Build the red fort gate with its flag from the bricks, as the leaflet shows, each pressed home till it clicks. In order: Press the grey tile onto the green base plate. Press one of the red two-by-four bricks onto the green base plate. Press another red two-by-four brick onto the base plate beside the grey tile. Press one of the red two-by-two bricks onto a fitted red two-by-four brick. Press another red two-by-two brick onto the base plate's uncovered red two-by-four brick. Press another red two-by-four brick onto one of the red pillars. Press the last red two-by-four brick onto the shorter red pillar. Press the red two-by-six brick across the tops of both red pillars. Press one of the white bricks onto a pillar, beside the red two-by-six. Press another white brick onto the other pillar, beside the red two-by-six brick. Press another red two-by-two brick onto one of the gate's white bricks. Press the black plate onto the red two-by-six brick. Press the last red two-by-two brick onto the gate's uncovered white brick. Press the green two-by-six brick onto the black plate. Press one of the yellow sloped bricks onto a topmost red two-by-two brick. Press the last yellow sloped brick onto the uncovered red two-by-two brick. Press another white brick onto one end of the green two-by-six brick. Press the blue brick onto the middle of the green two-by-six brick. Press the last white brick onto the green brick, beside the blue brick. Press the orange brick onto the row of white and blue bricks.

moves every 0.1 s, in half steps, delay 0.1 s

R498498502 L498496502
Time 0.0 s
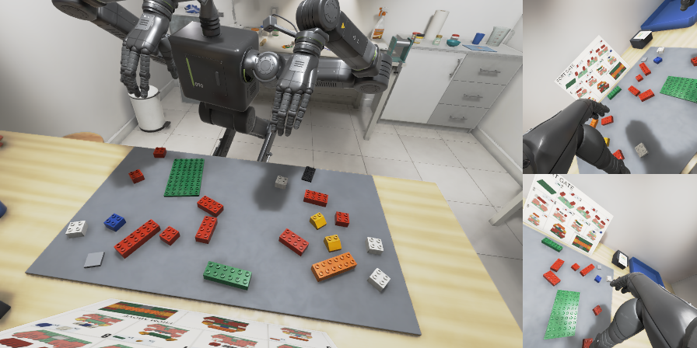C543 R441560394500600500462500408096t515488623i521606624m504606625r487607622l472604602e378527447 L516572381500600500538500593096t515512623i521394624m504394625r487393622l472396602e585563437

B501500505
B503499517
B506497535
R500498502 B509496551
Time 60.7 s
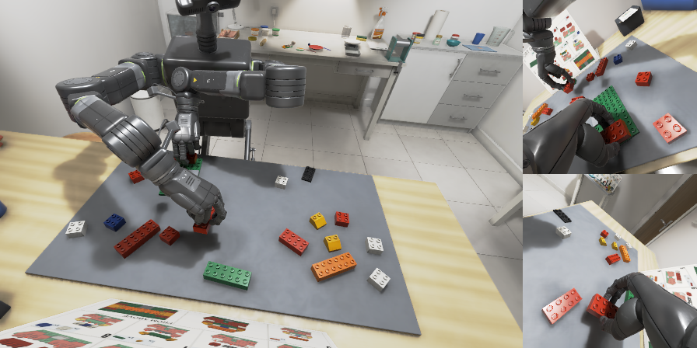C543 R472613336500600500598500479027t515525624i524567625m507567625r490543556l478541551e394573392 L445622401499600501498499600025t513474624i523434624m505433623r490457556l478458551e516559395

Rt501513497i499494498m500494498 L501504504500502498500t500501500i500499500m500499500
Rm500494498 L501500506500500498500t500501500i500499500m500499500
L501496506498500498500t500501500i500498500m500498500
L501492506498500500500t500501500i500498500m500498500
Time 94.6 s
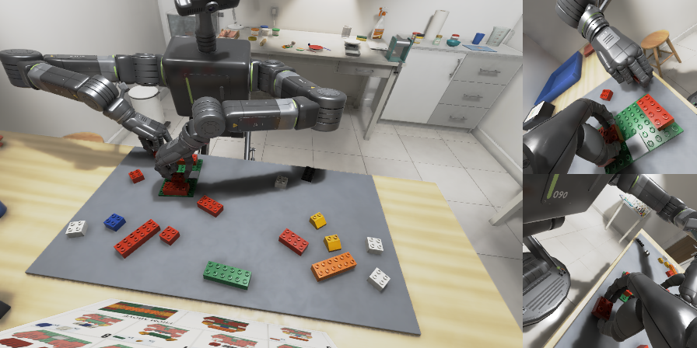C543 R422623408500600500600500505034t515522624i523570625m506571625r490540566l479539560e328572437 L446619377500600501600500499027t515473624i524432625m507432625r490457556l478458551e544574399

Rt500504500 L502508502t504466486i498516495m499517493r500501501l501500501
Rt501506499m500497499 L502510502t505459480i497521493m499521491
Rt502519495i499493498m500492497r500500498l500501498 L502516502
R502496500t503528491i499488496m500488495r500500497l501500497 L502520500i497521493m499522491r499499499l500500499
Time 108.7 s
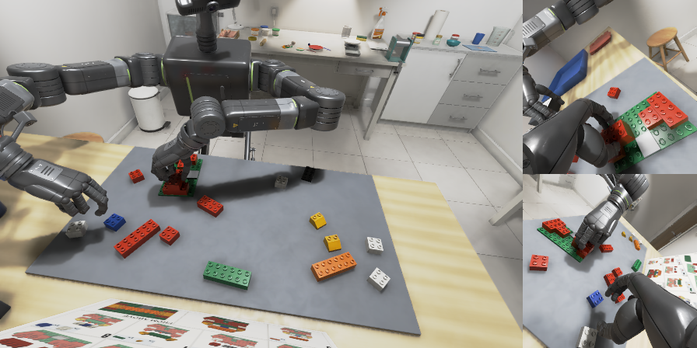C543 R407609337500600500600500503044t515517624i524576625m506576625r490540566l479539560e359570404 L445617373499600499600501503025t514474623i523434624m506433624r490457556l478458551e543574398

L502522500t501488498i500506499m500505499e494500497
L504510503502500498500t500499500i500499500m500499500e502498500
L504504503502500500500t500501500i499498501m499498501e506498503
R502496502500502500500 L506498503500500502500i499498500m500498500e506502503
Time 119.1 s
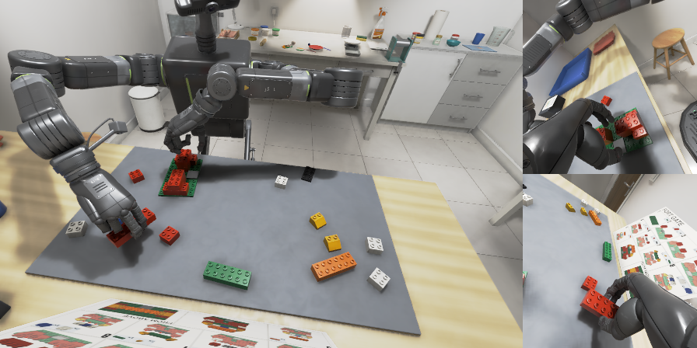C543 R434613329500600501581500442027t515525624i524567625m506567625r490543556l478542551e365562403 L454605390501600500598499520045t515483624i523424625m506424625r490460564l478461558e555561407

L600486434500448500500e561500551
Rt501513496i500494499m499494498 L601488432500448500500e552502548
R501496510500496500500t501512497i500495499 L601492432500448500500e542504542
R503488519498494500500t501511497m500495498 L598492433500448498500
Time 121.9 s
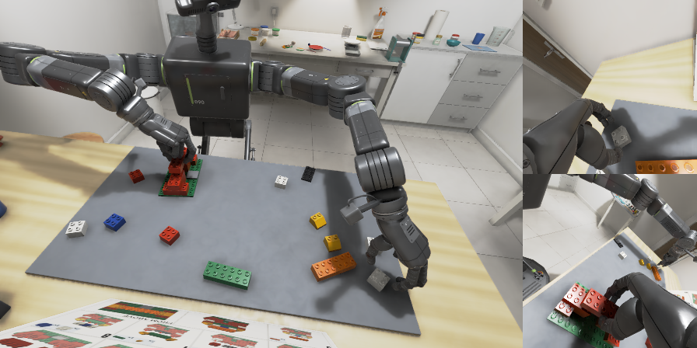C543 R446609384500600500600500502027t515526624i524568626m506568625r490543556l478542551e351560412 L568617309500600500434500575044t515483624i523424625m506424625r490460566l479461560e559569408

L498498502
hold
R497498504t501510497i500495498 L496496501
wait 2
R498498502t501516497i499493499m499493498
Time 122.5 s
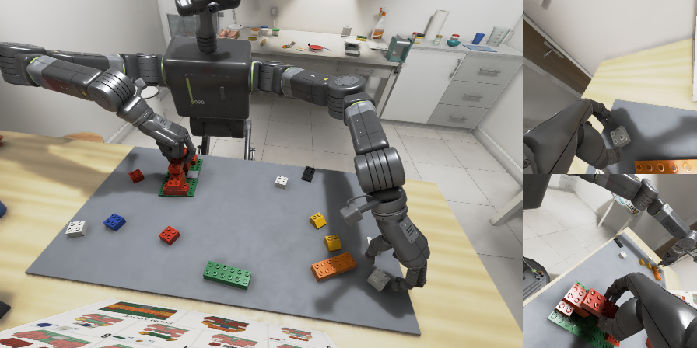C543 R446609384500600500600500502027t515525624i524567625m506568625r490543556l478542551e351560412 L568617309500600500434500575044t515483624i523424625m506424625r490460566l479461560e559569408

Rt502522494i499490498m499490496
Rt502523493m499489495
R498502502t502519494m500490496 L500502502
R500506502t501517495i499492498m500492497 L500512500500498500500
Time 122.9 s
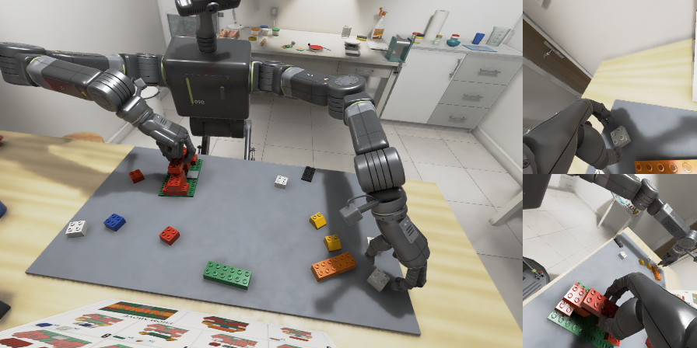C543 R446609384500600500600500502026t516526624i524568626m506567625r490543556l478542551e351560413 L568617309500600500434500575044t515483624i523424625m506424625r490460566l479461560e559569408

R500510500t501515496 L500522500
R500508500t501514496i499493498 L498526502
R500508502t502525492i498488497m499488496r499500501 L500524502t500495500i501505500m500505500
R499510504t504539483i497481494m499481492l501500501 L499516504i501510500m500510500
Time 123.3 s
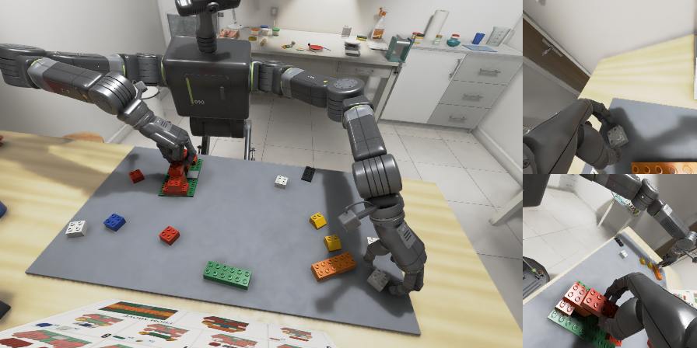C543 R446611384500600500600500502027t516526624i524567626m506568625r490543556l478542551e351561412 L568621309499600500434499575044t515483624i523424625m506424625r490460566l479461560e559571407

R498514502t505542480i497479492m499479490 Lt500495500i500504500m500505500
R498520502t505543480i497479493 L498500502t500496500i500504500m500505500
R498526502r500500499l500500499 Lt500496500i500503500
R498530502t505542480i497478492m500480491 L498500500t500499500i500499500m501500500
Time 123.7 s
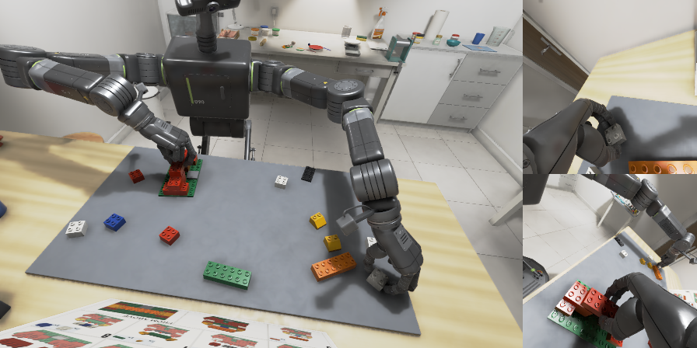C543 R446612384500600499600500502025t515527624i524566625m506567624r489543557l478542552e350562412 L568623309500600500434500575031t515477625i524431625m506431625r490460566l479461560e559572407

R498532502 Lt501487497i499505499m500505498r500500499l500500499
Lt503475492i498511497m499511496r500500497l500500497
R497526504502500502500 L500488500t503472490i498514496m499514495
L500466500t503475491i499512496m500513495r500500497l501499497
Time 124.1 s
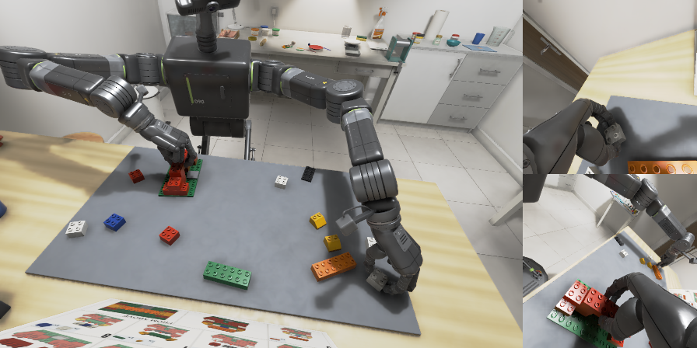C543 R446613384501600499600499501025t516526624i525566625m507566624r490543556l478542551e350563412 L568623309500600500434499575027t515474624i523432625m506433625r490460565l479461558e558572407

R497526504 L500448500t502476492i499513496r500500497
L498440502t502478494i499512497l501499498
L498454502t502479494i498511497m499512496r500500497l500500498
L500474502t501481495i499510498m499510497l500500498
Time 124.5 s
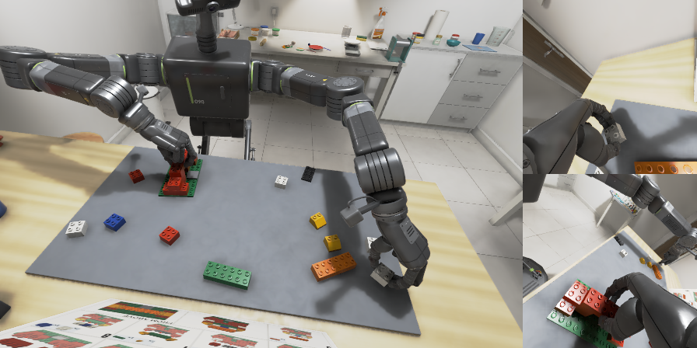C543 R446613384501600499600499501025t516526624i525566625m507566624r490543556l478542551e350563412 L568616309500600500434500575026t515474624i524433625m507433625r490460561l479460555e558569407

Lt501483495i499508498m499508497r500499497l500500498
Lt501485496i499507498l500499498
Lt501487497i499506499m499507498
Lr500499499l500499499
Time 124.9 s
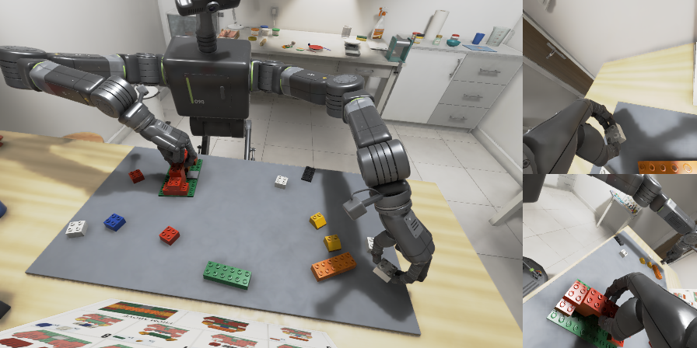C543 R446613384501600499600499501025t516526624i525566625m507566624r490543556l478542551e350563412 L568613309500600500434499575027t515474624i524433625m506433625r490459558l479460552e557568407

Lt501486497m500507498l500499499
L500496500t501487497r499499499
L500496498
Lt501489498i499505499m500506498r500499499
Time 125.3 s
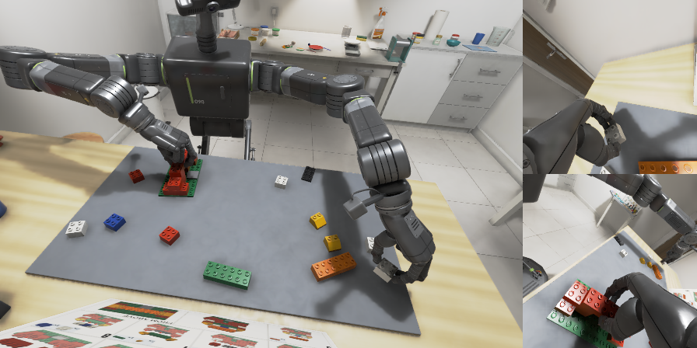C543 R446613384501600499600499501025t516526624i525566625m507566624r490543556l478542551e350563412 L568613309500600500434499575027t515475624i524433625m506433625r490458556l478458551e557568407

hold
Lt501490498
Li500504499m499505498
Lt500491498
R497532504
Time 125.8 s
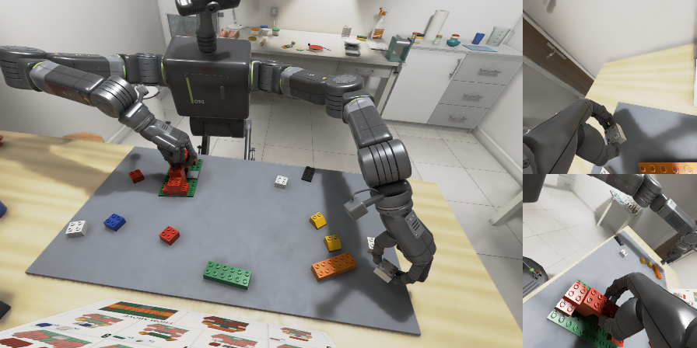C543 R446613384501600499600499501025t516526624i525566625m507566624r490543556l478542551e350563412 L568612309500600500434499575027t515475624i523433625m506433625r490457556l478458551e557568406

R497536504
R497536504501498506500 Lt500490498
R499534504503498508500t503533487i497484495m498485495 L500500500
R497524504503498505500t501512498i499494499m499495499e509496495 Lt501489498
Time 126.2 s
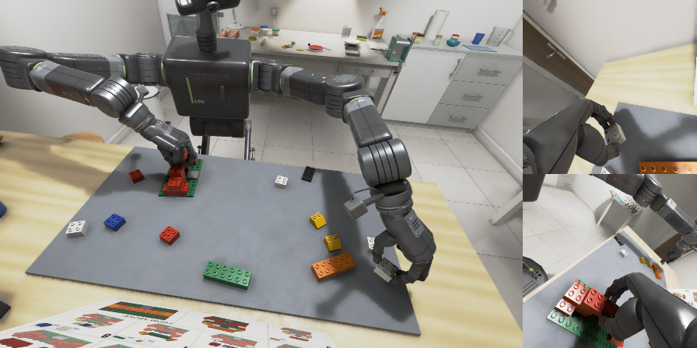C543 R446613384500600498600500501025t516526624i525566625m507566624r490543556l478542551e351563412 L568612309500600500434500575027t515475624i524433625m506433625r490457556l478458551e557568406

R495512503502500500500t501500500i500501500m500501500e498500502
R495504503500500498500t501500500i500502500m501502500e493506503
R495498503500500498500t500500499i500502500m501502500e496506501
R495492503t500499499i500502500m501502500e498500502
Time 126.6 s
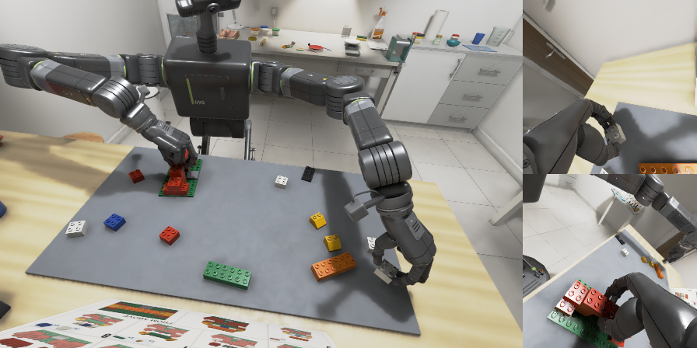C543 R446614384499600500600501501029t516523624i525567625m507567624r490543556l478542551e351562411 L568613308499600501434499575027t515475625i524432625m506433625r490457556l478458551e557568407

R497492504t499495500i500505500m500506501r500499501l500499501e500498502 Lt500491498e496494499
R499484504t499492500i500508500m499509501r500497503
R499474504t499495501i499506500m499507501r500498506l501498505
R498468502m499502501r500499504l501499503
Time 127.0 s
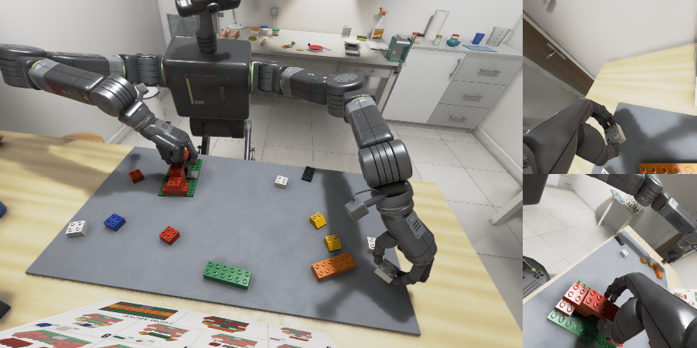C543 R446612384499600499600501501040t516519624i525573625m507574625r490541557l478541552e351561412 L568612309500600500434500575028t515475624i524432625m506433625r490457556l478458551e557567407

R496462497r500500503l501499505
R489464490500506500500t500501500r500500502l500499504
R479470481500516498500r500500502l500499504
R461478462500532498500r500500502e476488525
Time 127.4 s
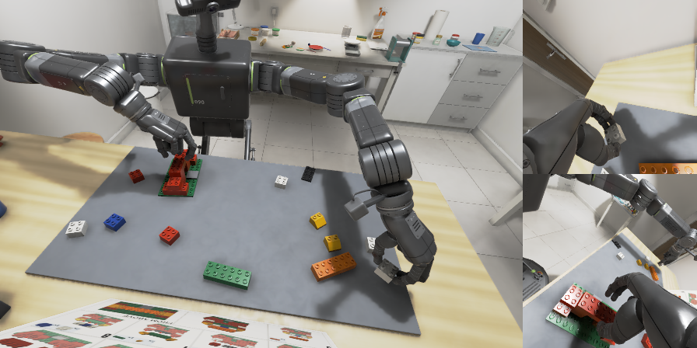C543 R445605383499600499600501500044t515517624i524576625m506576625r490540562l478539557e351559413 L568613309500600500434499575028t514475624i524432625m506433625r490457556l478458551e557567407

R445486446500544500500r500500502e474488529
R431496432500554500500r500500502e471492530
R424504423500560500500e471496530
R421512420500564500500
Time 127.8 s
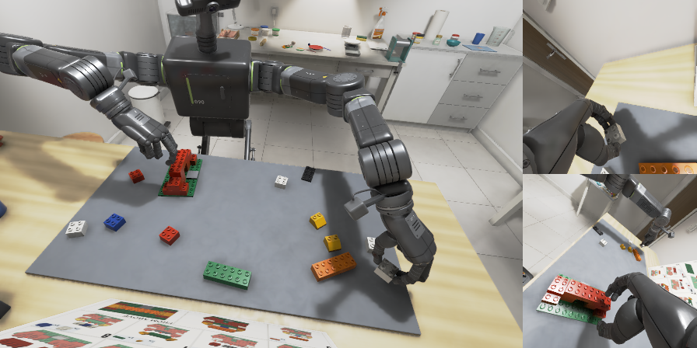C543 R435602373500600500596500472044t515517624i524576625m506576625r490540565l478539560e345557419 L568613309500600500434499575028t514475624i524432625m506433625r490457556l478458551e557567407

R423518420500562500500 L499500504500500498500
R423520420500562500500
R424524423500562500500e497498504
R422528422498564502500e502494500
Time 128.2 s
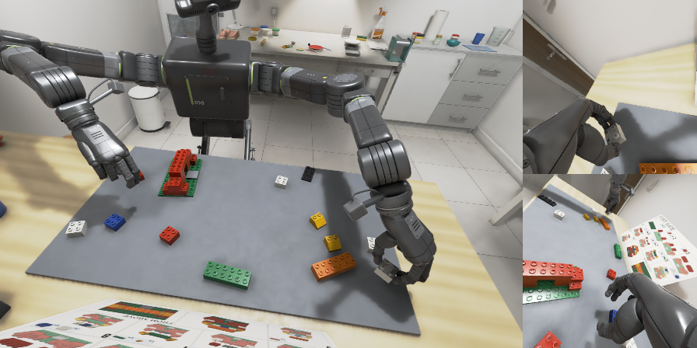C543 R419605357500600501575500434044t515517624i524576625m506576625r490540566l478539560e341557423 L568612309500600500434500575028t514475624i524432625m506433625r490457556l478458551e558567407

R424530423498562502500e509496491
R430532427498556502500e512498488
R437532432500552500500e517502480
R454528451500538500500e517500482
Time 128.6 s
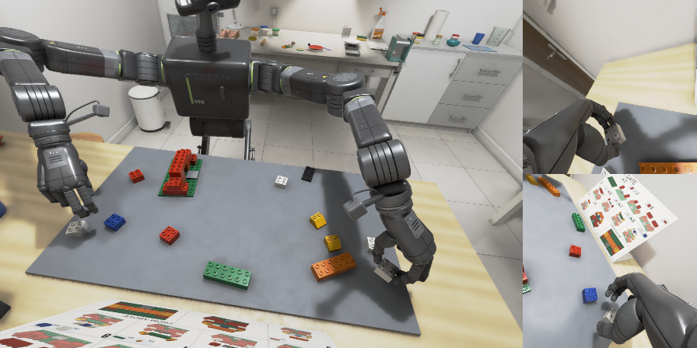C543 R404612341500600500541500409044t515517624i524576625m506576625r490540566l478539560e342556423 L568613309500600500434500575028t514475624i524432625m506433625r490457556l478458551e557567407

R470524469500526502500e512504486
R486514488498512502500e508506489
R496504497e503502496
hold
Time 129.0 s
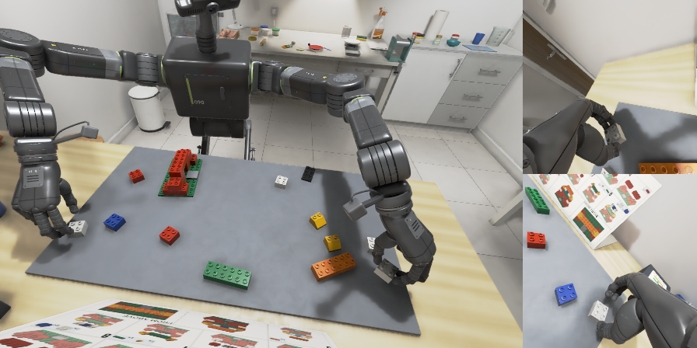C543 R396617333500600500521500402044t515517624i524576625m506576625r490540566l478539560e344557420 L568613309500600500434500575028t514475624i524432625m506433625r490457556l478458551e558567407

hold
hold
hold
R500508502
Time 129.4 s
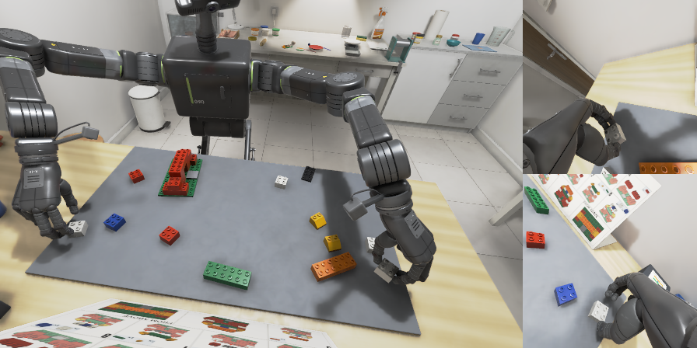C543 R396617334500600500521500402044t515517624i524576625m506576625r490540566l478539560e344557420 L568613309500600500434500575028t514475624i524432625m506433625r490457556l478458551e557567407

R500518502500502500500
R500526502
R502526500t500503500i500498500m500497500
R502520502t500508500i500493500m500495500
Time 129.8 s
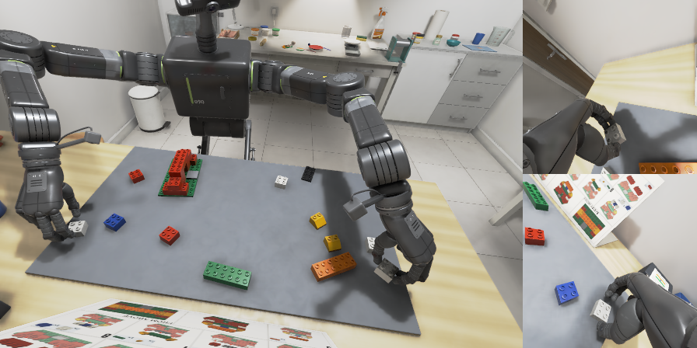C543 R396620333500600500521500402044t515517624i524576625m506576625r490540566l478539560e344558420 L568613309500600500434500575028t514475624i524432625m506433625r490457556l478458551e557567407

R500514502t500505500i500496500m500495500
Rt500504500i500496500m500495500
Rt500503500i500496500m500495500
Rt500504500
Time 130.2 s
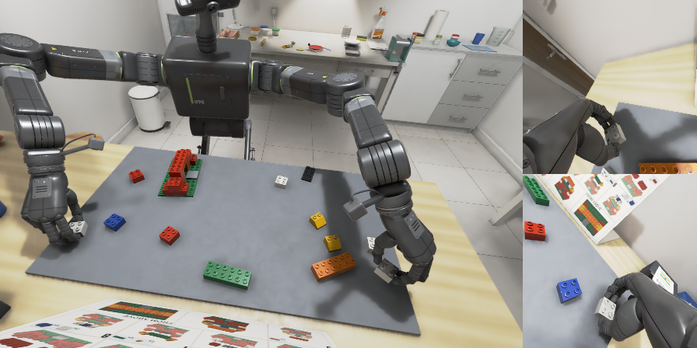C543 R397624333500600500521500402032t515523624i524571625m506570625r490540566l478539560e344559419 L568613309500600500434500575028t514475624i524432625m506433625r490457556l478458551e557567407

Rt500506499i500499500m500497499
Rt502522494i499492498m500490496r500501498l501501498
R500494502t503533487i498485495m499484492r500500497
R500480502t502528490i498487496m499486494r500500497l501501497
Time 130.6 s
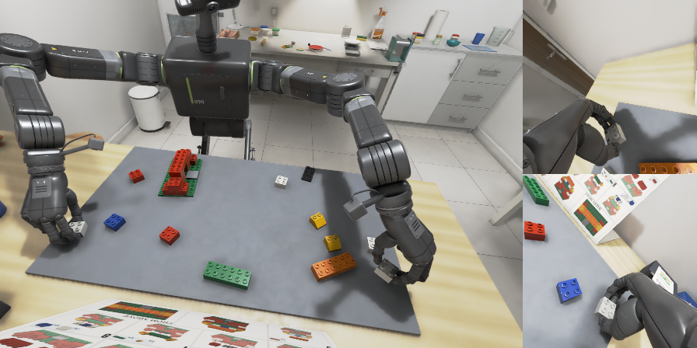C543 R397624333500600500521500402027t516526624i524568625m506568625r490540565l478539559e344559419 L568613309500600500434500575028t514475624i524432625m506433625r490457556l478458551e557567407

R501462504500498500500t502525492i498486497m499485495r500500497
R509448509500492500500t501523493i499487497m500486496r500500497l501500498
R520444517500484500500t501520493i499490497m500488496r500500497l500500498
R538446528500470500500t500516496i499493498m500491497l500500498e503484505
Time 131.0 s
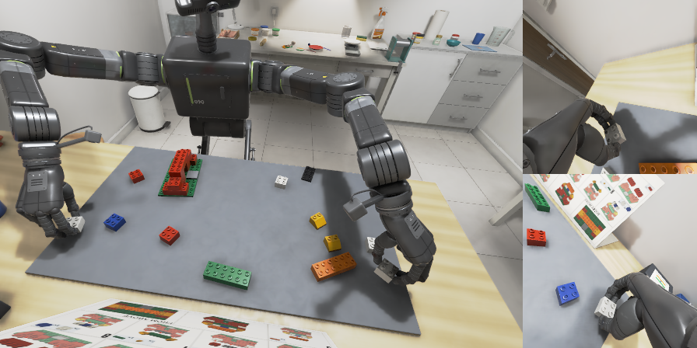C543 R397618334500600500523500403026t516526624i523567625m506567626r490540561l479540556e344558420 L568613309500600500434500575028t514475624i524432625m506433625r490457556l478458551e557567407

R555452540500456500500t500511497i499495498m500493497r500501497l500500498e504488503
R568462550500444500500t500509498i500496499m500494498l500501498e505500495
R575468555500440500500t500509498r500501498l500501498e505504493
R575476555500438500500t500512498r500501498l500501498 L498496502
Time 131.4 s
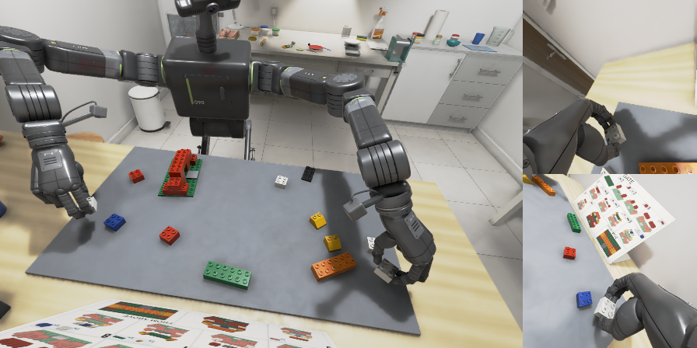C543 R407608341500600500549500413027t515525624i524568625m507567626r490541558l479540553e344556421 L568613309500600500434500575028t514475624i524432625m506433625r490457556l478458551e558567407

R579484558500436500500t501514497i499494499m499492497 Lt500490498i499505499m500504499
R577488555500436500500t501515496r500501499l500501499
R577492555502438500500t501513497r499502499
R577494555502438498500i499495499m500493498e533512464
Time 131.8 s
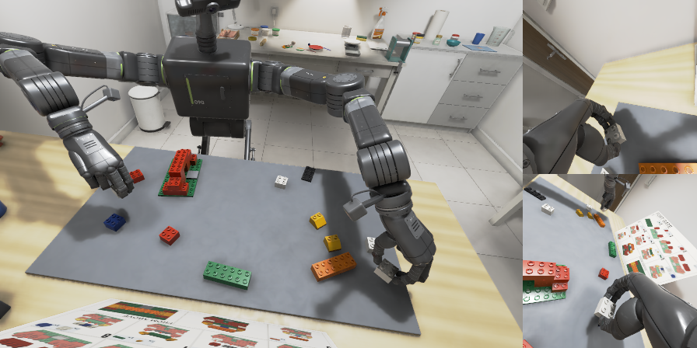C543 R423605351499600499581500441027t515525624i524567625m506567625r490542556l478541551e346558418 L568613309500600500434500575028t514475624i523433625m506433625r490457556l478458551e557567407

R575498555500438498500t500512497e537512465
R571498553500442498500t500511497m500494498 Lt501491498
R564500548500448500500i500495499
R548502535500460500500t500510498 Lt501492498
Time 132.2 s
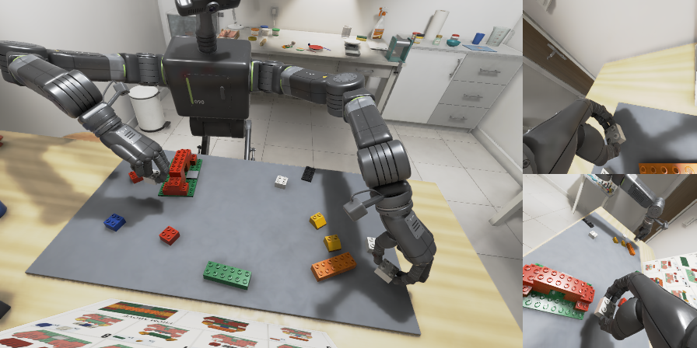C543 R439604362500600500598500480027t515525624i523568625m506567626r489543556l478542551e353560411 L568612309500600500434500575028t514475624i523433625m506433625r490457556l478458551e557566407

R529502522500474500500t500511498
R514500512500488498500t500512497m500493497
Lt501489497i500505498m500505498
R497498504m500494498 Lt501487497i500506498m500506498
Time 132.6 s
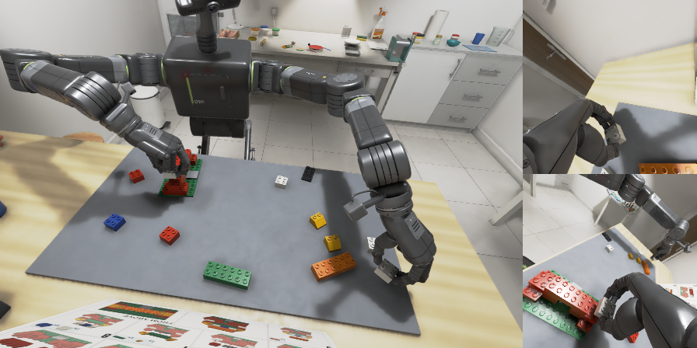C543 R446605367500600500600500501027t515525624i524567625m506567625r489543556l478542551e358562407 L568613309500600500434500575028t514475624i523433625m506433625r490457556l478458551e557567407

R495498503500500500500t501512497 Lt501486497
R498498502 Lt502483496i499508498m500508497
R498500502 Lt502482495i499509498m500509497
R495504505
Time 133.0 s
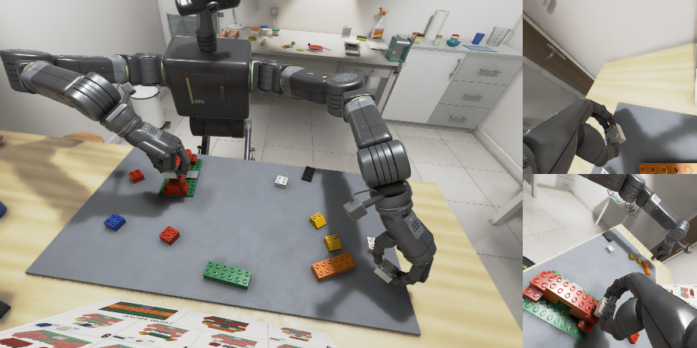C543 R446605367500600500600500501027t515525624i524568625m507567625r489543556l478542551e358562407 L568613309500600500434500575027t514475624i524433625m506433625r490457556l478458551e557567407

R495510507500498500500 Lt502483496i499508498m500508497
R495520505
R497524504e498504500 Lt502485497
R497520508e496504501 Lt502486497i499507498m499507498
